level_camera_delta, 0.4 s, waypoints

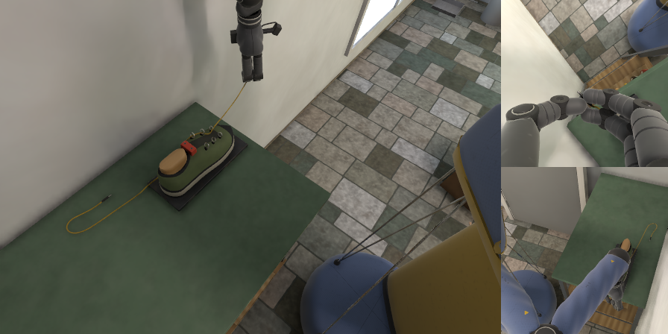R 30 631 739, 5 100 8, 18 7 -98, 0, tips 0 -9 158, 15 7 160, -15 6 159. Base. Camera 792, 4 84 54, 100 -5 0

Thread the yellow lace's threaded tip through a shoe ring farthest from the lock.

R460510500493512505500t500501499i500498499m500499499 B500500499
